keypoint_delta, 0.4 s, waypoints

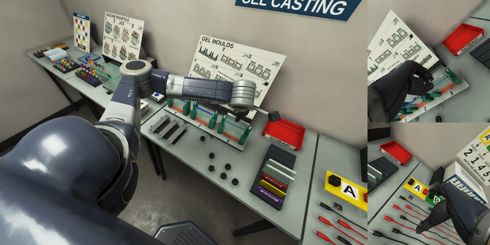R 539 414 39, 0 100 0, 60 0 80, 96, tips 15 -12 123, 21 106 124, 4 106 125, -13 107 122, -28 104 102. L 228 452 416, -5 99 9, -61 4 -79, 0, tips 14 -41 124, 24 -53 125, 6 -53 125, -10 -43 56, -22 -42 51. Base. Head 37 49. Camera 617, 0 75 66, 100 0 0

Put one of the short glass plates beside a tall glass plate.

R500500500 L505506504494500496499499503t501486495i499506497m500508496r500500500l500500500 B500500500
